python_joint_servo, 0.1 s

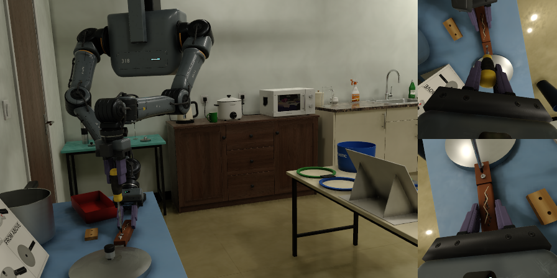R joints 46 -2 -114 49 2 -42 -77, 525 75 34, 69 17 -71, 23 -97 0, 34. L joints 35 -9 -15 60 9 -96 0, 604 93 213, 0 1 -100, 15 99 1, 29. Torso joints 629. Base. Camera 1608 592 513, -96 -20 -17, -20 98 -4
right.servo_j([0.801, -0.042, -1.989, 0.861, 0.032, -0.734, -1.341])
right.gripper.move(0.034)
left.servo_j([0.607, -0.154, -0.259, 1.053, 0.152, -1.678, -0.001])
left.gripper.move(0.029)
torso.move(0.629)
base.move(0.000, 0.000, 0.000)

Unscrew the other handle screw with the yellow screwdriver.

right.servo_j([0.801, -0.042, -1.988, 0.861, 0.031, -0.734, -1.340])
right.gripper.move(0.000)
left.servo_j([0.608, -0.153, -0.204, 1.052, -0.094, -1.681, -0.308])
left.gripper.move(0.000)
